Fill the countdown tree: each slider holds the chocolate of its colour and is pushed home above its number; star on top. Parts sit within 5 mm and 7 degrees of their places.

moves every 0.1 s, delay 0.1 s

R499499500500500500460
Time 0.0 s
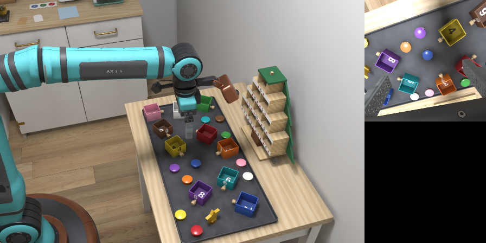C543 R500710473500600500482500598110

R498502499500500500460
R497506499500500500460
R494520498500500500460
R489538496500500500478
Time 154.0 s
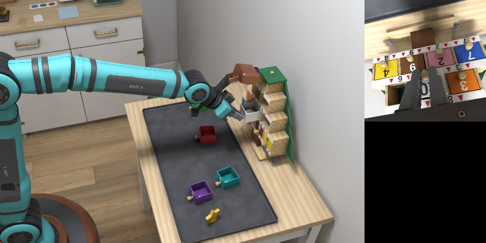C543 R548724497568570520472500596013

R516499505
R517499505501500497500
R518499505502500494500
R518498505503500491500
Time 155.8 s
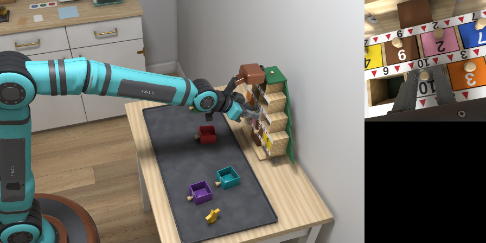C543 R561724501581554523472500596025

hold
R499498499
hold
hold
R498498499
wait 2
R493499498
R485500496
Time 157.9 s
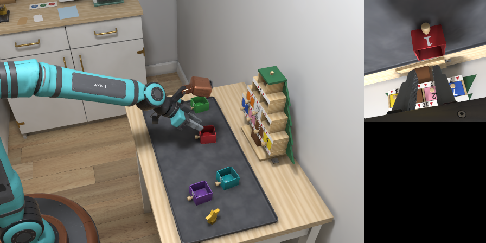C543 R511744505572569509487500599025

R488519506
R494510502
hold
hold
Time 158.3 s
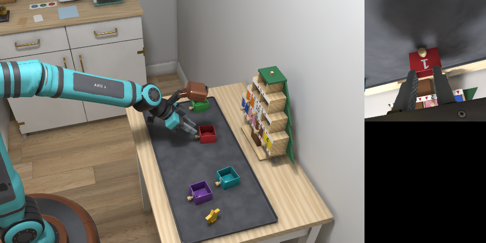C543 R509749507570571507489500599025

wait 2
R502508500
R505517500
R508526500
R508529500
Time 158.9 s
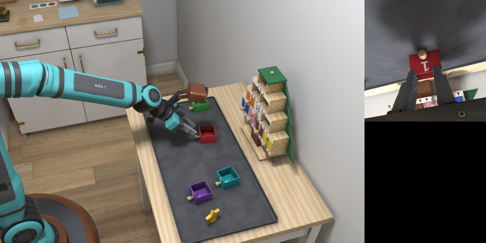C543 R509752507570571508489500599025

R507524500
R504517500
R502508500
hold
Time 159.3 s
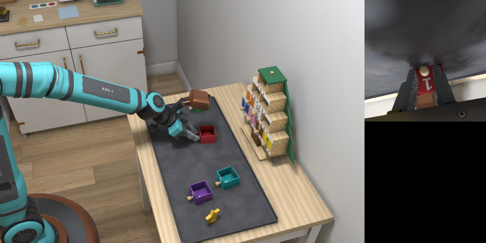C543 R511759507570571508489500599025

R500501500
R500500500500500500483
hold
hold
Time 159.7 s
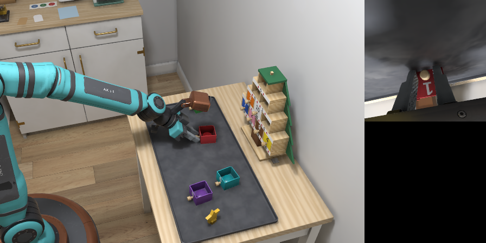C543 R512760507570571508489500599013

hold
R500497499
R502489497
R506477495
R512460491500498500500
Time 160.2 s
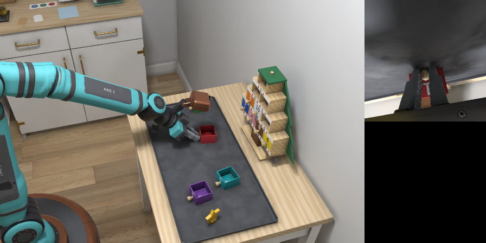C543 R512758507570571508489500599013

R519446487500497500500
R525438482500496500500
R531433479500495500500
R535434476500494499500
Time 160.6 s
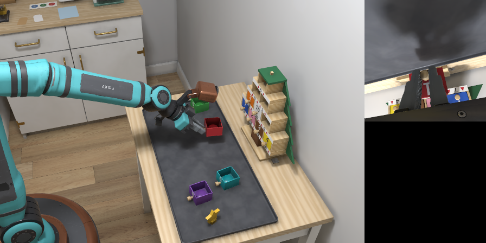C543 R519742502569571510486500599013

R539436474500494499500
R541438473500493499500
R543440472500493499500
R546443473500493499500
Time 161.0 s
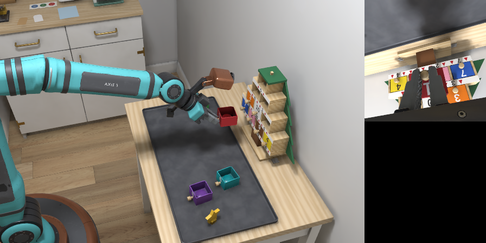C543 R531724495569571514479500598013

R547448476500494499500
R543459483500495499500
R536472491
R524485497
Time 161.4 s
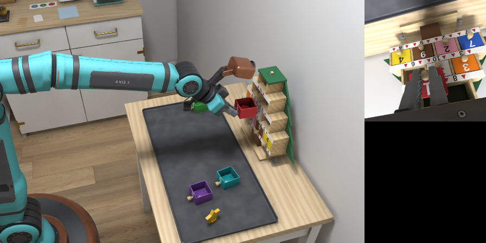C543 R544711489568571518474501596013

hold
hold
hold
hold
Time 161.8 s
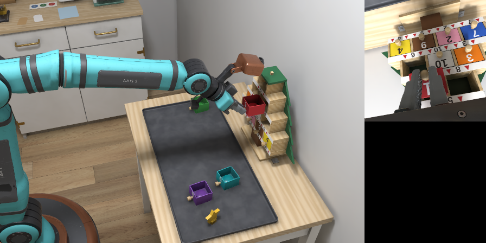C543 R547709489568571518473501596013

hold
R501499500
R504498501501499500500
R507498502
R510499502
R513499503
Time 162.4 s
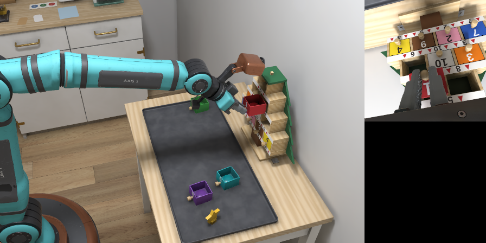C543 R548709489568571519473500596013

R515500504
R519500505
R521500506
R522499507
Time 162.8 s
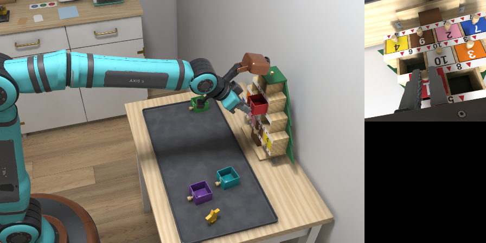C543 R553710490568571520472500596013

R523499507
R522499506
R520499505
R517499504
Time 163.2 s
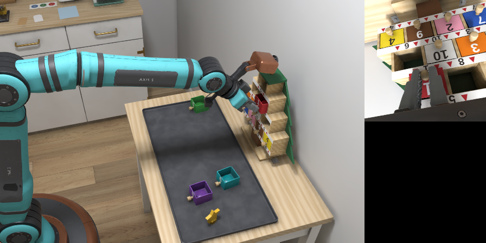C543 R559710492568571520472500596013

R513499504500500500512
R508499502
R503499501
R500498500
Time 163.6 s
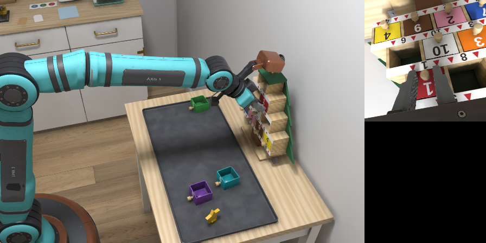C543 R563710493567571520472500596025

hold
hold
R492500497
R484501494
R469505485500499499500
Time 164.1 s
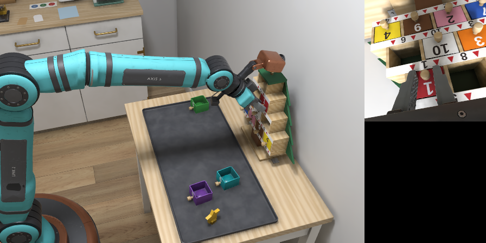C543 R562710493567571520472500596025

R456509475
R444517463500498500500
R437523455500498500500
R433528450
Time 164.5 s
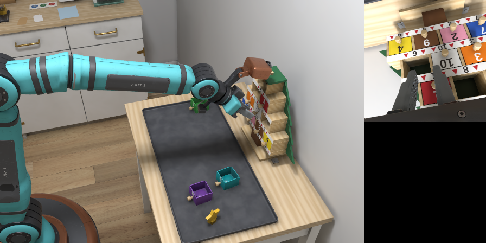C543 R548714484568571521471500596025

R431530447500497500500
R431531446
R432532445499497501500
R435534444499497501500
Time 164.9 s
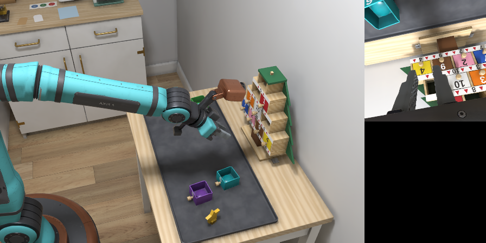C543 R528723469567570523468500595025

R440537442499497501500
R445541439500496501500
R451544437500496501500
R457544440500496501500
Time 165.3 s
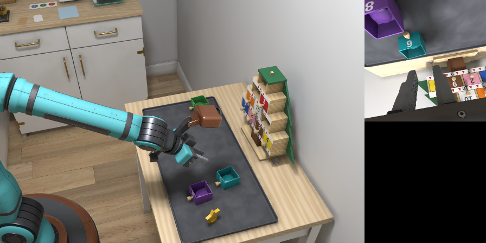C543 R511735451566571525465500594025

R463541447499497500500
R472535460499498500500
R482529474
R490519486
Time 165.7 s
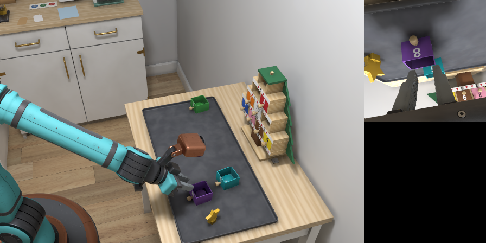C543 R502746438566571527462500592025

hold
R498504498
hold
hold
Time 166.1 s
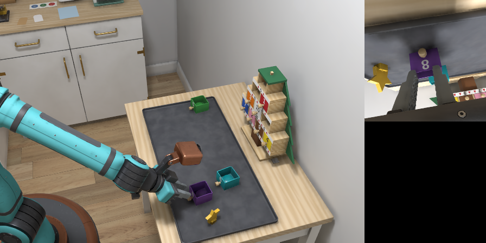C543 R501749436565571527462500592025

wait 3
R502508501500499500500
R504517502
R507527504
R508529504
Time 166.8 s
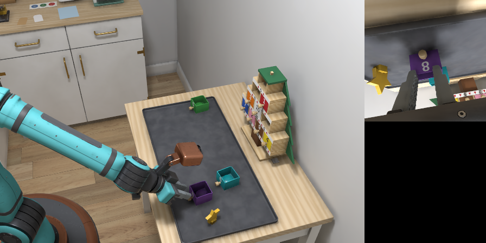C543 R502752437565571527461500592025

R506524504
R504516502
R502508501
hold
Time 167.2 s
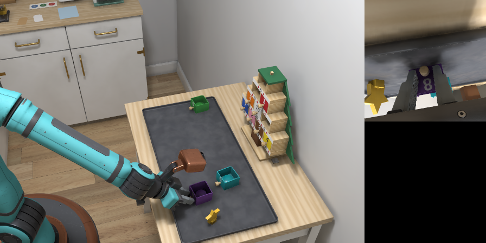C543 R504759438565571527461500592025

hold
R499500500500500500483
hold
hold
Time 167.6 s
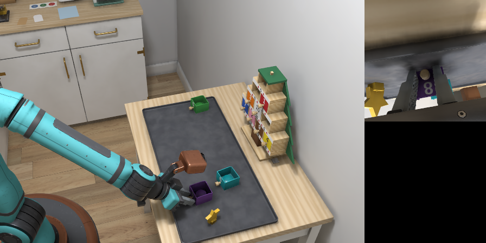C543 R504760438565571527461500592014

hold
R500498501
R501491504
R504482509
R508467518500501500500
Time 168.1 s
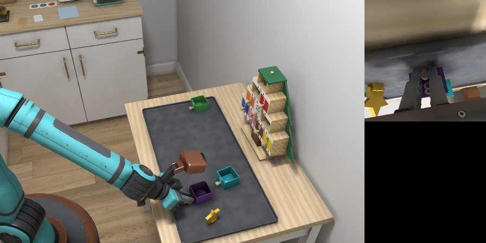C543 R504759438565571527461500592013

R513456526
R517449536501502499500
R520448542501502499500
R523450548501503499500
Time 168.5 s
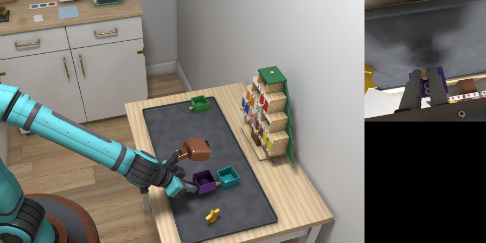C543 R508747445565571526462500593013

R526454552
R528458556500503499500
R529461558500503499500
R529462559500503499500
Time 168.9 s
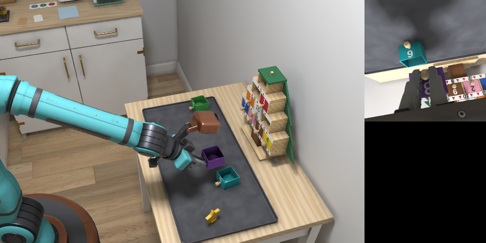C543 R516734460566571524465500594013

R529463559501503499500
R529464559501503500500
R529464559501503500500
R529464559500503500500
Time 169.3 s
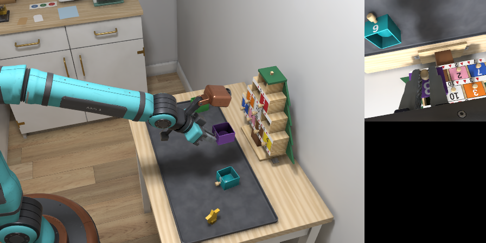C543 R525724477567571522468500595013

R530465558500503499500
R531466556500503499500
R533470552
R531476542501502499500
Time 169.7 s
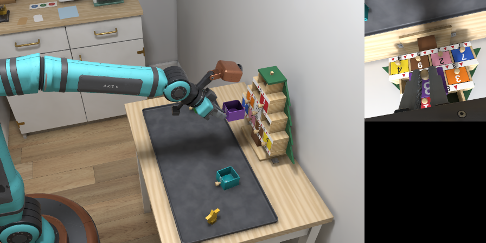C543 R534714494567571520471501596013

R528484530
R519491517
hold
R504497503
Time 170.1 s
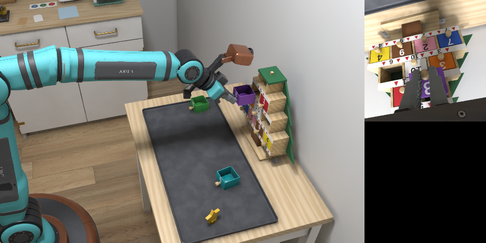C543 R542710504568571519472500596013

hold
hold
hold
R501498499
R503498500
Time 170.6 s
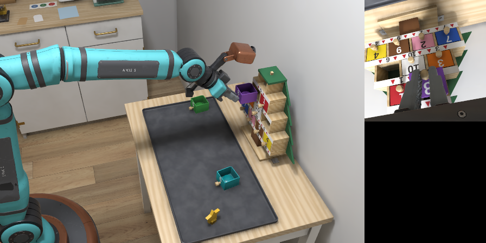C543 R543709504568571519472500596013

R506498500
R509499502
R513499503
R516500504
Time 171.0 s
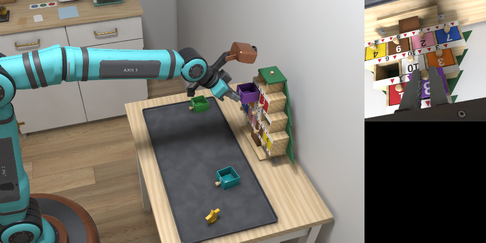C543 R545709505568571519472500596013

R519500505
R521499506
R522498506500500500500
R523499506
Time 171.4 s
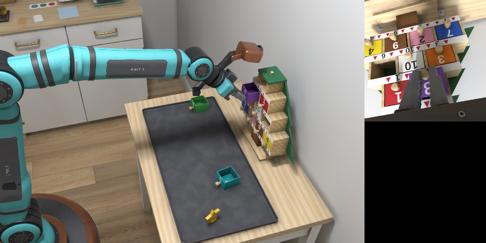C543 R550709506568571519472500596013

R522499506
R520499505
R517499504
R513499503500500500512
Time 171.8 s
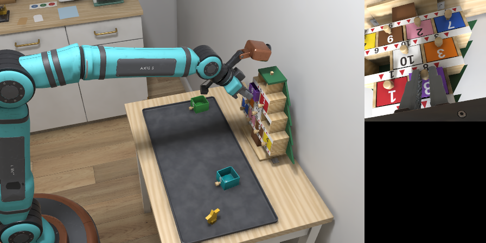C543 R557709508567571519472500596013

hold
R503499501
R500499500
R500499500500500499500
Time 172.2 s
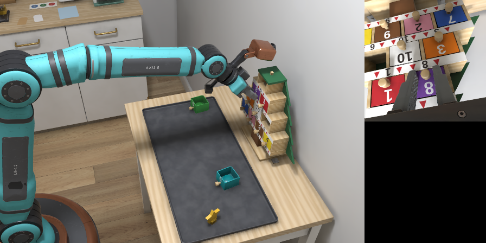C543 R559709508567571519472500596025

hold
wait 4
R494499499
R487499496
R480500493
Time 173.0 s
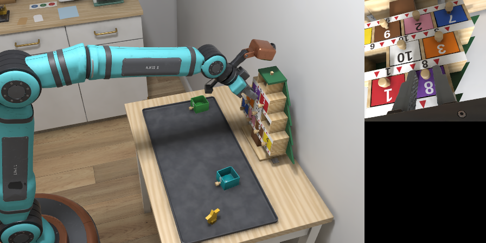C543 R559709508568571519472500596025

R475500488
R470505478500499500500
R466511466500498500500
R458518452500496500500
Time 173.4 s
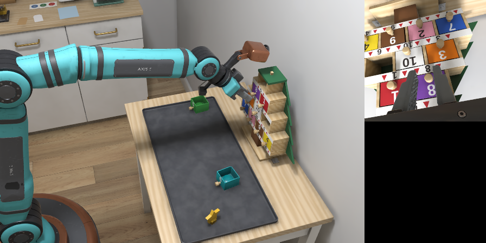C543 R552710505568571519472500596025

R451521442500496500500
R447525436500495500500
R447527433500495500500
R453532432500495501500
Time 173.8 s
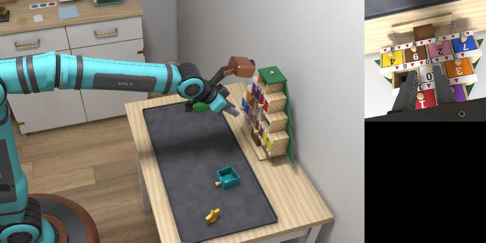C543 R538717489567571523468500595025

R462538431500495501500
R473545430500494501500
R482549431499494500500
R489548436499494500500
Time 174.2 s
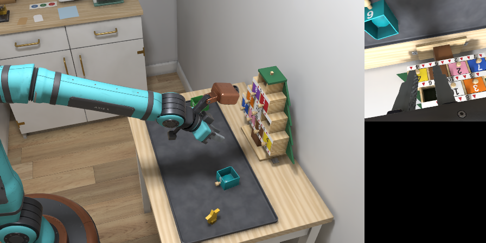C543 R527728468565571527462500593025

R493543445499495500500
R495537461
R497532476
R498527488
